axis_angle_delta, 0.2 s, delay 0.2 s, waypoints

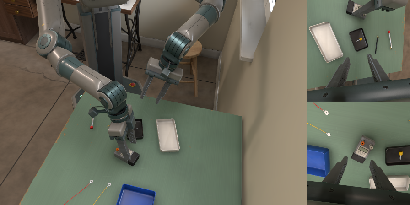R 839 -114 75, 19 15 -97, -83 55 -8, 66. L 690 19 157, -7 -30 -95, -45 -85 29, 53. Camera 1346 -274 918, -61 29 -74, 36 93 6

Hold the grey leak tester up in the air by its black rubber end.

right position: 0.3 0.1 -0.8; rotation: 0.22 0.12 -0.97 18.9
left position: 0.0 0.0 0.0
